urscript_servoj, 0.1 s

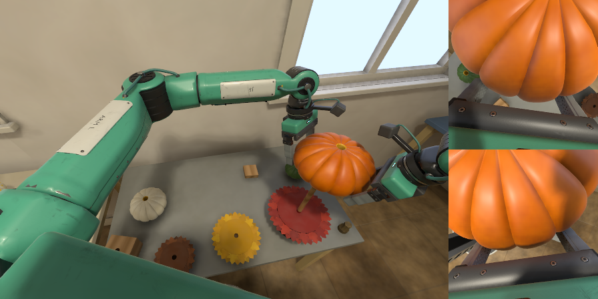R joints 60 68 -51 132 -94 85 5, 463 -261 386, 20 28 -94, 82 -57 1, 100. L joints 91 9 -87 82 -75 80 -51, 561 -117 385, -19 -28 -94, -83 55 1, 100. Torso joints 721. Base. Camera 135 16 792, 67 17 -72, 24 -97 0
servoj([1.0395, 1.1867, -0.8884, 2.3035, -1.6355, 1.4846, 0.0831]) # right
rq_move(24) # right
servoj([1.5820, 0.1529, -1.5255, 1.4323, -1.3026, 1.4023, -0.8907]) # left
rq_move(23) # left
set_torso([0.721])
set_base([0.000, 0.000, 0.0000])

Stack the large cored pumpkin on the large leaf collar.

servoj([0.9359, 1.1915, -0.9336, 2.3004, -1.7439, 1.3799, 0.0629]) # right
rq_move(26) # right
servoj([1.5158, 0.1516, -1.5614, 1.4477, -1.3590, 1.3344, -0.9098]) # left
rq_move(25) # left
set_base([0.000, 0.000, -0.0003])
